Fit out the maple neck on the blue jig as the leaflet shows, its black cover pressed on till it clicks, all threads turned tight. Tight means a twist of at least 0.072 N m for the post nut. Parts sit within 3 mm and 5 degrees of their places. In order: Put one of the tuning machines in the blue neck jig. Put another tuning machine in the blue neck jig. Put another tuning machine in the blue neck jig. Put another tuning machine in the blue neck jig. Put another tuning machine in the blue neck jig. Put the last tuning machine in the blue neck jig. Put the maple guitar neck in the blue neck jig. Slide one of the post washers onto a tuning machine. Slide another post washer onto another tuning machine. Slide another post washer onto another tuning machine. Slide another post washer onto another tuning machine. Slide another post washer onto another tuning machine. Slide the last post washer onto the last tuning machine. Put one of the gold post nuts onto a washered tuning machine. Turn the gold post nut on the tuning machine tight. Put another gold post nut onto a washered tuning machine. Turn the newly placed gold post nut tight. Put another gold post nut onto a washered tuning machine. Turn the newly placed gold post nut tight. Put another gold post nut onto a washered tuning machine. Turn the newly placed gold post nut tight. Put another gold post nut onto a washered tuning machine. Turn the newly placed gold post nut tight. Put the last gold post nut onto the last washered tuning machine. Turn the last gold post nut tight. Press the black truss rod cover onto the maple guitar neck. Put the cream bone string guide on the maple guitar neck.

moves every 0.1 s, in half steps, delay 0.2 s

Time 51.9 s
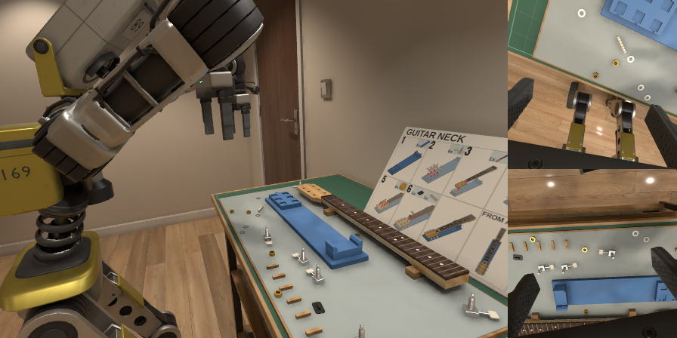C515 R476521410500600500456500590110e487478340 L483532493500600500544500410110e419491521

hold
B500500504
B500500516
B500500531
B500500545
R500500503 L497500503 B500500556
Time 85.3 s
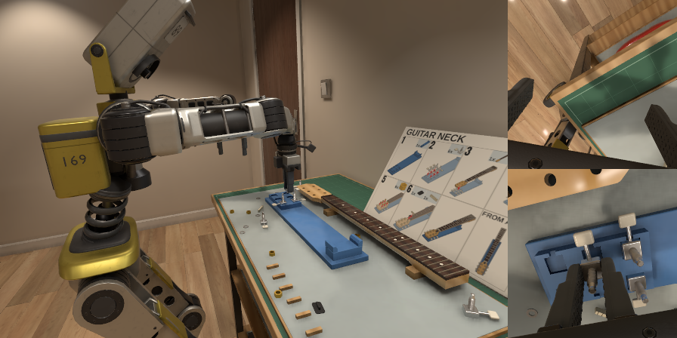C515 R523584489500600500528500404019e504514421 L472561552500600499587500451110e400507559

R500516500
R500510500
R500506500
hold
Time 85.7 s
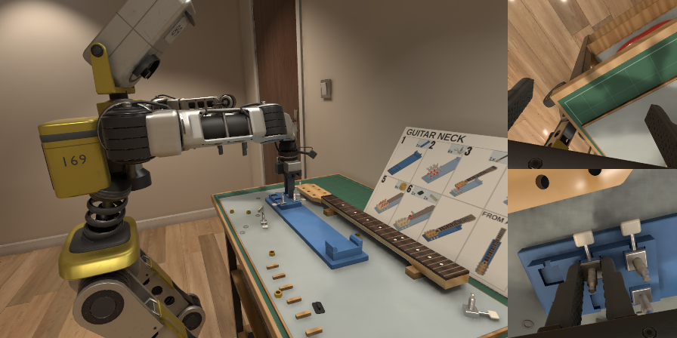C515 R523588489500600500527501404019e504517421 L472561552500600499587500451110e400507559

hold
R500502500500500500510
hold
hold
hold
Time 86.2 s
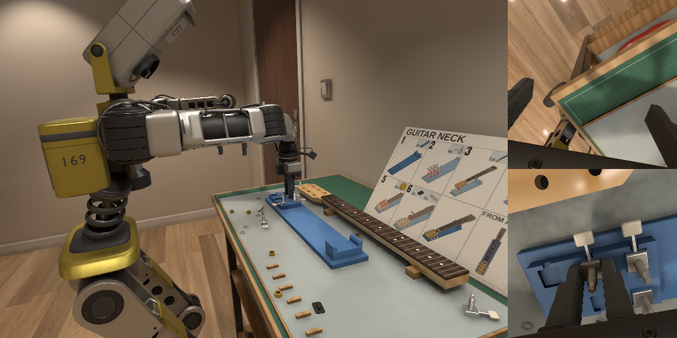C515 R523589489500600500527501404024e503517421 L472561552500600499587500451110e400507559

R500490500
R500474500
R495456494500498500500
R485446481
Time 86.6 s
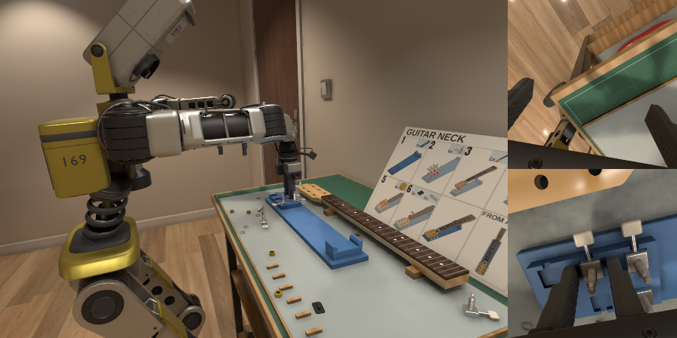C515 R523588489500600500527501404029e504517421 L472561552500600499587500451110e400507559

R472452461500478500500
R455472441499444501500
R450490432499422501500e526474431
R450498435500412500500
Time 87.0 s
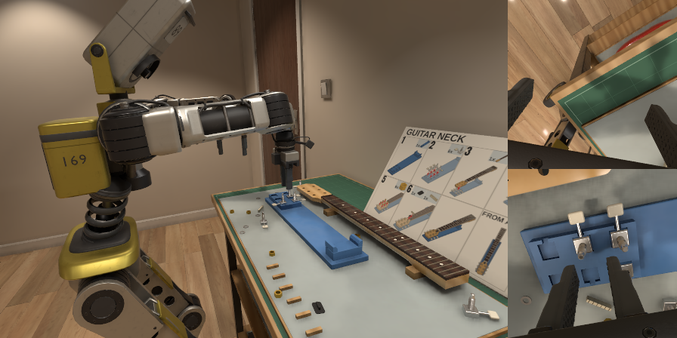C515 R519578484500600501534501406029e507510414 L472561552500600499587500451110e400507559

R451502439499408501500
R455504441499408501500
R458510443499414501500
R459524448500424500500
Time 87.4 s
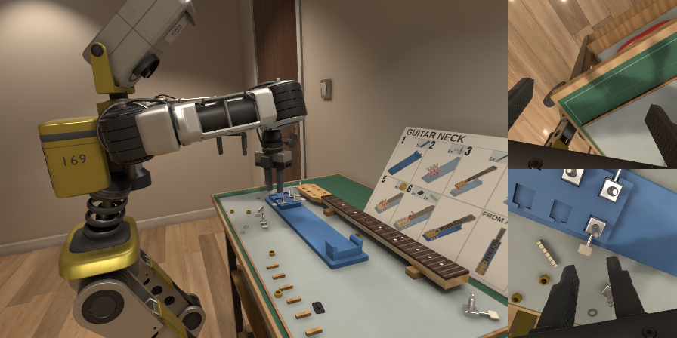C515 R508577470500600500584500446029e512506400 L472561552500600499587500451110e400507559

R467532459499440501500
R480532472499460501500
R489524486500480500500
R496510496500494500500
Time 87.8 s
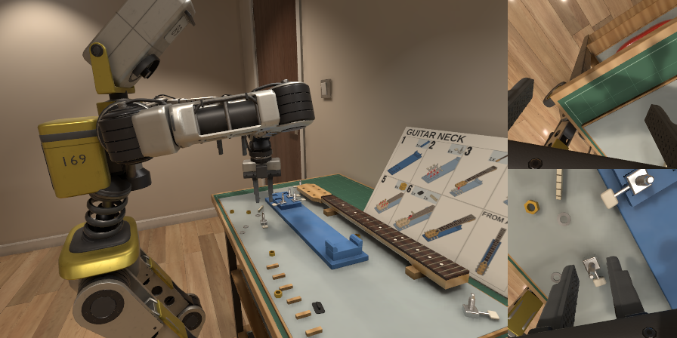C515 R499581459500600500600500501029e514507391 L472561552500600499587500451110e400507559

hold
R500500500
hold
R502508496
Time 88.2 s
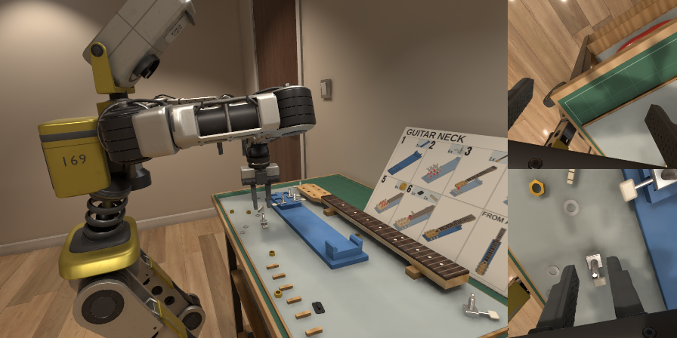C515 R498584457500600500599500510029e514509390 L472561552500600499587500451110e400507559

R502520490500498500500
R502532487
R500540489501498501500
R500538492e500514500
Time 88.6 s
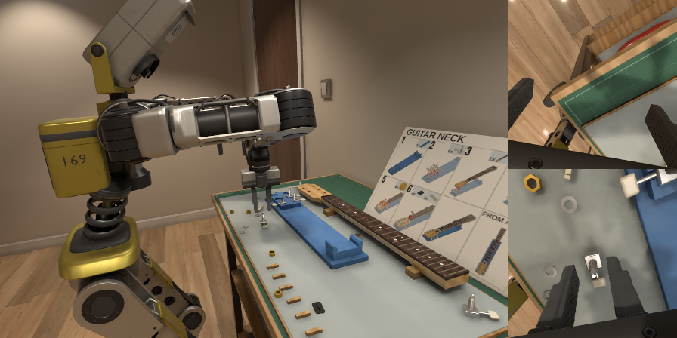C515 R498587456500600500599500511029e514510390 L472561552500600499587500451110e400507559

R502528496
R500516500
R500508500
hold
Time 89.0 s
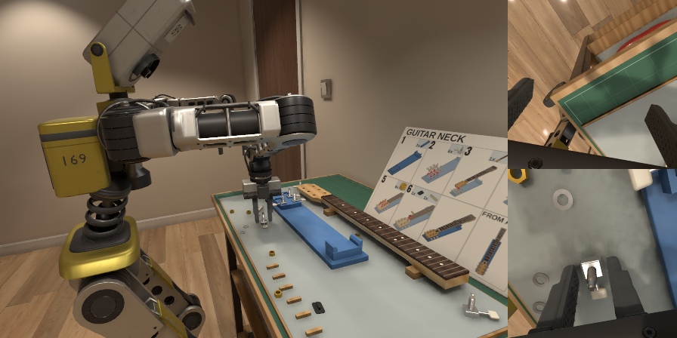C515 R498595454500600500599500512029e514513389 L472561552500600499587500451110e400507559

hold
R500500500500500500471
hold
hold
hold
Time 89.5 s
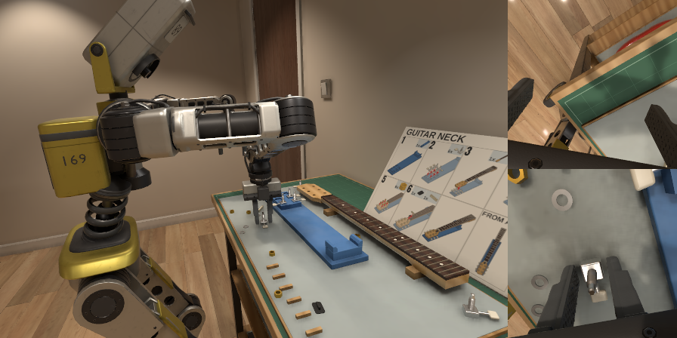C515 R498595454500600500599500512024e514514389 L472561552500600499587500451110e400507559

R500496500
R500482500
R500462500
R500442503
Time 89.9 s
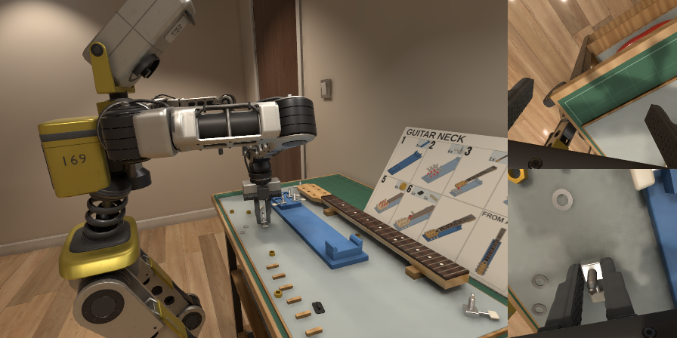C515 R498595454500600500599500512019e514513389 L472561552500600499587500451110e400507559

R503432509499502501500
R513438532499522501500
R524450555499544499500
R526472560499566499500
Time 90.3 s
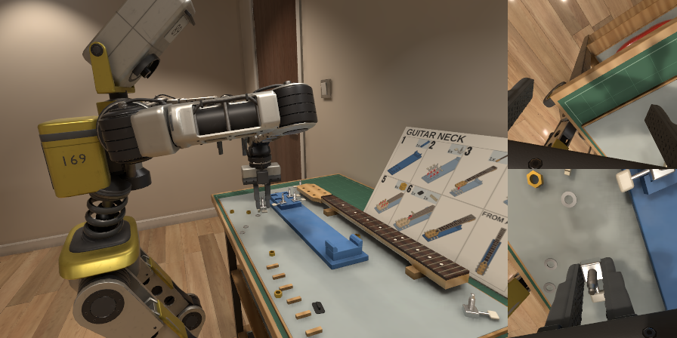C515 R499582456499600500600501508019e514508388 L472561552500600500587500451110e400507559

R525492556501582499500
R522500550501588499500
R521500549500590500500e487498548
R521500552499590499500
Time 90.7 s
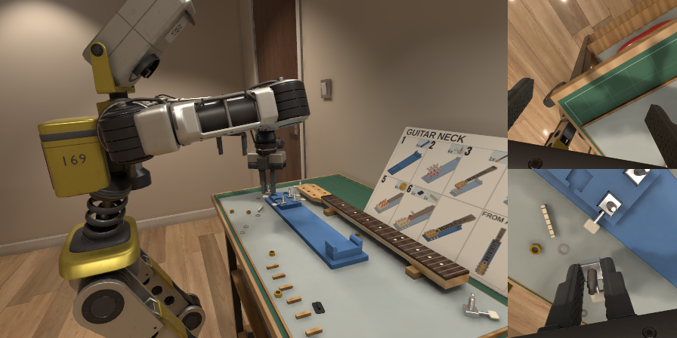C515 R505577469500600500590500456019e512505398 L472561552500600500587500451110e400507559

R524502555500586497500
R524512555501570499500
R524520552501548499500
R513526532500524500500
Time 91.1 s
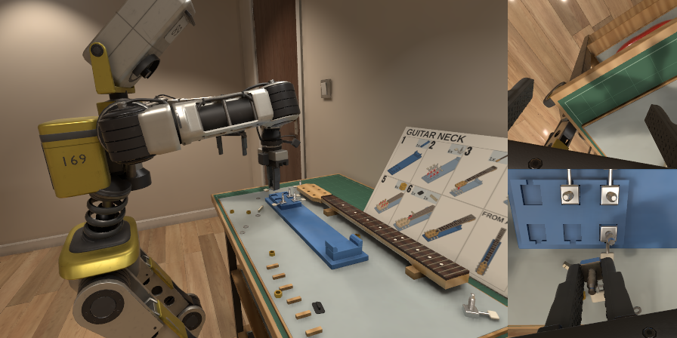C515 R510577480500600499543500410019e509506409 L472561552500600500587500451110e400507559

R504528510
R503518500501500499500
R500506500
hold
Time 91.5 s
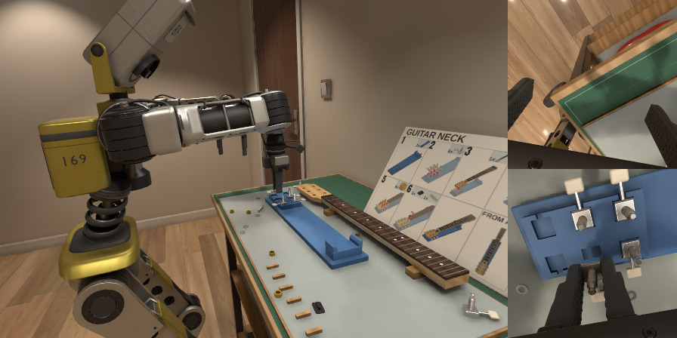C515 R513582486500600499528500404019e506510416 L472561552500600500587500451110e400507559

hold
R501510499
R503522500
R503526500
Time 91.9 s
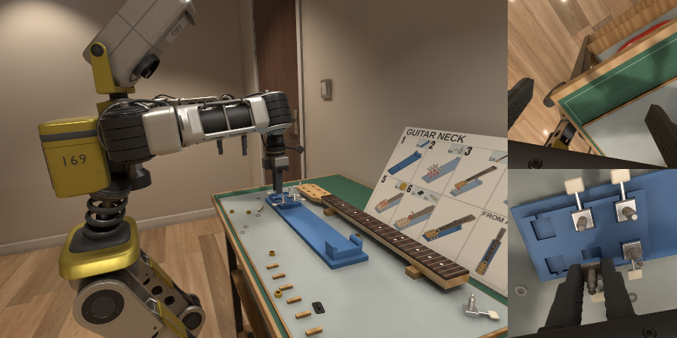C515 R513583486500600500528500404019e506511416 L472561552500600499587500451110e400507559

R500522500
R500516500
R500512500
hold
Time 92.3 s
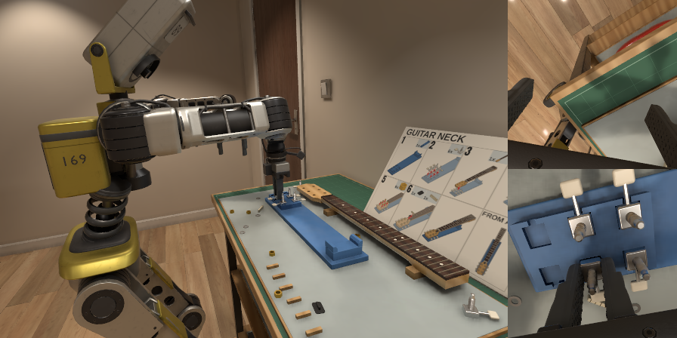C515 R513588486500600500528500404019e506513417 L472561552500600499587500451110e400507559

hold
hold
R500500500500500500510
hold
hold
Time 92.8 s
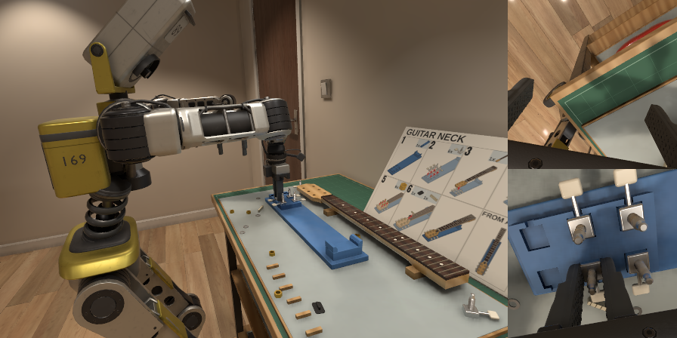C515 R513589486500600500528500404019e506514417 L472561552500600499587500451110e400507559

hold
R500490500
R500474500
R500454500
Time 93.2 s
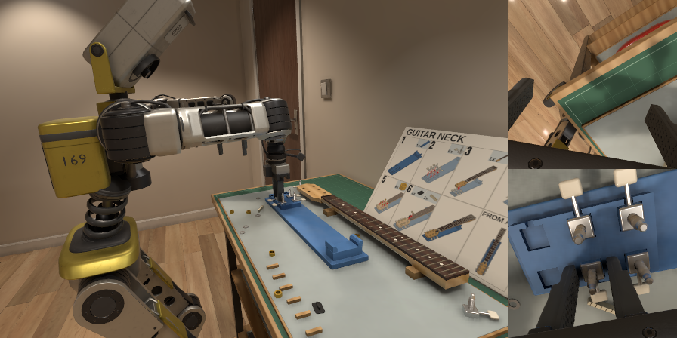C515 R513589486500600500528500404029e506514417 L472561552500600499587500451110e400507559

R500438500
R500436500
R500446500
R499464501
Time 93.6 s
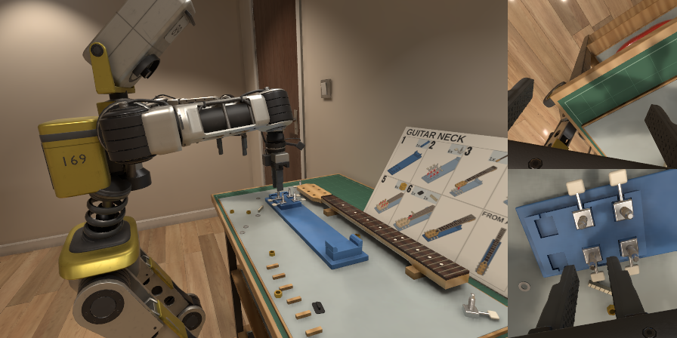C515 R513578486500600500528500404029e506509416 L472561552500600499587500451110e400507559

R500484500
hold
hold
B500500502
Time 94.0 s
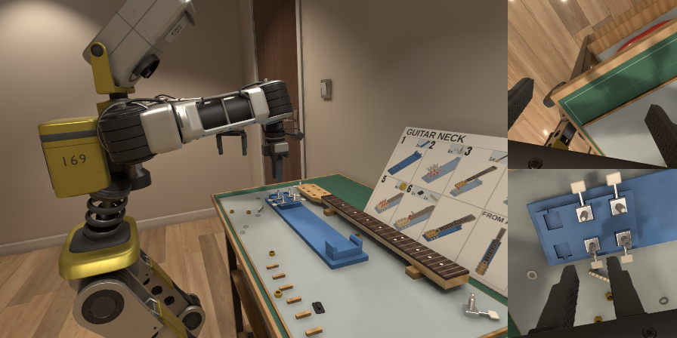C515 R513571486500600500528500404029e506505415 L472561552500600499587500451110e400507559

B500500512
B500500528
L499500501 B500500542
R497500503 L497500503 B500500545
B500500537
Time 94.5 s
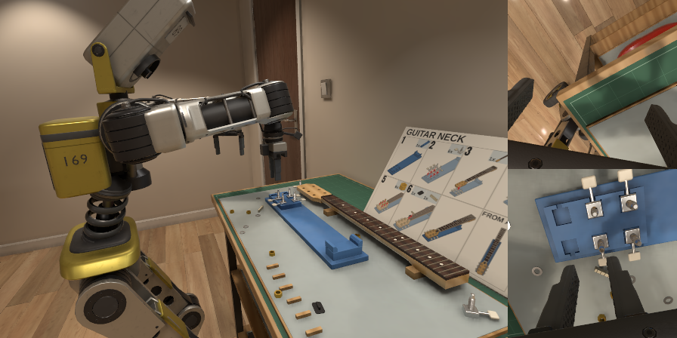C515 R511571490500600500532500405029e507505419 L467561554500600500589500454110e394507558

B500500520
R503500497 L503500497
hold
hold
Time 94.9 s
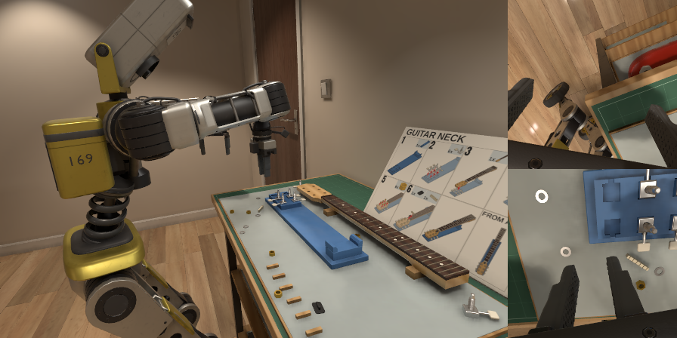C515 R503571502500600500542500409029e507505431 L452561561500600499593500464110e380507556

hold
R510500482500502500500 L511500495
R524502458500504500500 L527500488
R536502439500506500500 L543498482
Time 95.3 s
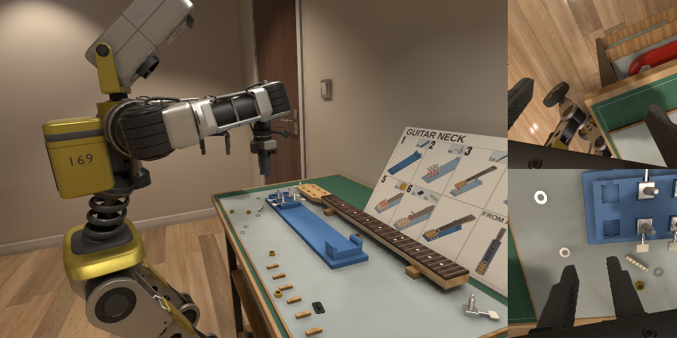C515 R503571501500600500542500409029e507505430 L453561560500600499593500464110e381507556

R543502426500508500500 L550498480
R549504415500510500500 L553500478
R552504410500512500500 L555500476
R554502408500512500500 L546500482
